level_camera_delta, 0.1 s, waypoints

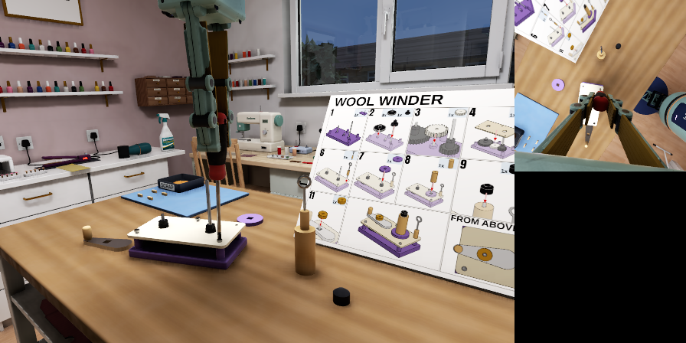R -67 51 499, 0 100 0, -29 0 -96, 31. Base. Camera 270, -1 22 98, 100 4 0

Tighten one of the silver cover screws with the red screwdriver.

R499502500500542500469 B499500500
